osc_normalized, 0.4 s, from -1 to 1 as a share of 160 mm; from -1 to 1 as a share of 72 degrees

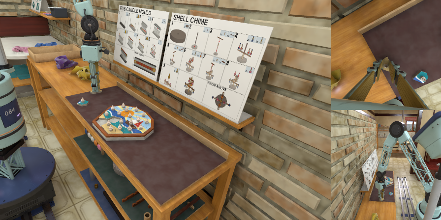R 517 204 43, 0 0 -100, 16 -99 0, 28. Base. Camera 975 -872 522, -4 88 -48, 99 8 7

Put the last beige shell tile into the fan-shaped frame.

[0.000, 0.000, 0.000, -0.002, -0.006, 0.000, 1.00, 0.000, 0.000, 0.000]
